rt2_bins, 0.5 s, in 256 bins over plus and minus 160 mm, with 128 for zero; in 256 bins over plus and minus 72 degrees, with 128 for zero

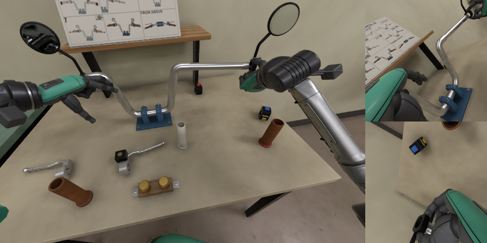R 663 -94 255, 98 18 12, 12 1 -99, 19, tips 12 23 124, 15 68 125, 6 45 63, -10 43 56, -22 42 51. L 422 351 220, 44 -16 -88, -83 30 -47, 96, tips 15 10 124, 24 -103 125, 7 -103 125, -10 -40 66, -22 -39 60. Base. Head 14 34. Camera 168 22 459, 68 20 -71, 24 -97 -5

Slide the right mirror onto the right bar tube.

0 127 136 126 128 129 129 242 128 128 128 128 128 128 128 128 128 128 128 128 128 128 128 128 128 128 128 128 128 0 128 128 128 128 128 128 128 128 128 128 128 128 128 128 128 128 128 128 128 128
